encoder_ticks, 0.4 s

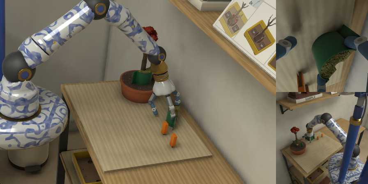R joints -37 47 -13 87 -8 30 47, 615 230 57, 35 -7 -93, 92 -18 36, 90, tips 0 -55 146, 46 24 147, -46 25 147. Torso joints 585. Base. Camera 440 -1360 1071, 2 86 -51, 99 6 14
1632,2585,1902,3043,1955,2387,2579,90,0,-55,146,46,24,147,-46,25,147,585,0,0,2048

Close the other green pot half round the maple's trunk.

1627,2572,1899,3045,1954,2403,2580,75,0,-56,146,37,22,147,-37,22,147,585,0,0,2048
